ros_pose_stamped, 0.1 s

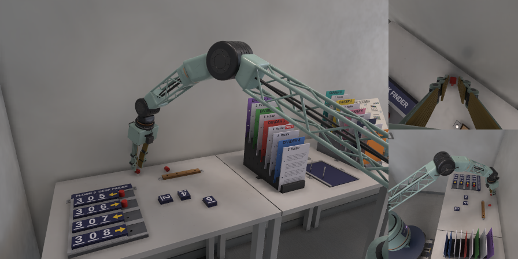R 1112 243 52, 31 7 -95, 23 -97 0, 33. Base. Camera -17 749 639, 75 -58 -31, -61 -79 0
pose: {position: {x: 1.1121, y: 0.2432, z: 0.0517}, orientation: {x: -0.980, y: -0.113, z: -0.160, w: 0.017}}
gripper: {position: 0.0325}
base: {forward: 0.0000, left: 0.0000, turn_left: 0.000}

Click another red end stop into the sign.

pose: {position: {x: 1.1109, y: 0.2433, z: 0.0439}, orientation: {x: -0.981, y: -0.108, z: -0.160, w: 0.016}}
